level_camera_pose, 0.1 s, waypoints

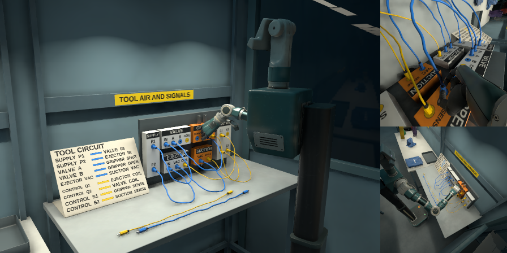R 92 436 1748, -29 65 70, -72 34 -61, 3, tips 18 34 106, 19 58 108, 7 45 63, -10 43 56, -22 42 51. Base. Camera 661, 0 21 98, 100 -1 0
R523609687471565570428534439003t500500500i500500500m500500500r500500500l500500500 B500500500

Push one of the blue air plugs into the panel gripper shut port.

R524609686471565570428534439000t501520488i504480486l501500500 B501500501
